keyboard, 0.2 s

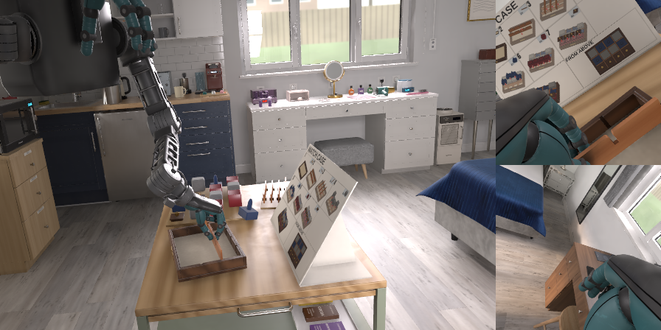R -192 -16 625, 0 100 0, 91 0 -41, 96, tips 15 -12 123, 21 106 124, 4 106 125, -13 107 122. L -138 525 1103, 8 100 6, -97 9 -23, 1, tips 15 -38 124, 24 -54 125, 6 -54 125, -10 -43 56. Base. Camera 590, -2 28 96, 100 7 0

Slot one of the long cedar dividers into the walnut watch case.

L> x1
